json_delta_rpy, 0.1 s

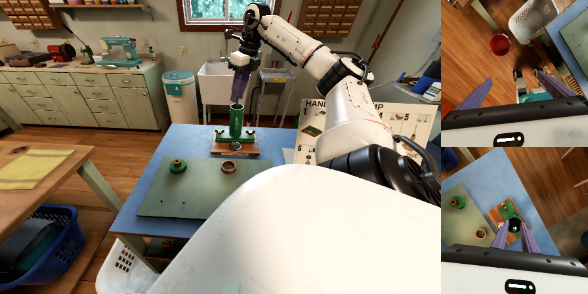R 425 -620 231, 20 -3 -98, -14 -99 0, 32. L 338 158 288, 0 0 -100, 0 -100 0, 128. Base. Head -55 40. Camera 119 -70 492, 44 -62 -65, -82 -58 0

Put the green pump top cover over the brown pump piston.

{"right": {"position": {"x": -0.6, "y": 0.9, "z": 21.3}, "grip": 0.39}}
